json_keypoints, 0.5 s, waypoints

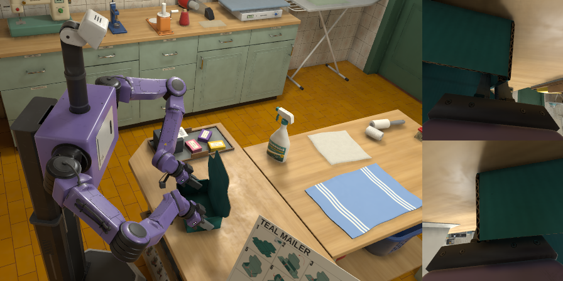R 527 -62 878, 66 20 -73, -33 94 -4, 14. L 461 136 897, 68 20 -70, -31 95 -3, 15. Base. Camera 495 -1104 2111, 0 79 -62, 99 7 9
{"right": {"points": [448.3, -86.8, 965.2, 532.8, -78.3, 878.7, 521.4, -46.2, 877.4]}, "left": {"points": [379.6, 111.5, 981.1, 456.0, 152.5, 896.3, 466.9, 119.2, 897.3]}, "base": [0.0, 0.0, 0.000]}

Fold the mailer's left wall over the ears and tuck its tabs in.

{"right": {"points": [447.1, -85.8, 952.4, 533.4, -75.7, 868.2, 523.1, -46.5, 866.9]}, "left": {"points": [385.8, 107.3, 976.9, 461.4, 147.6, 892.4, 467.8, 128.6, 891.4]}}
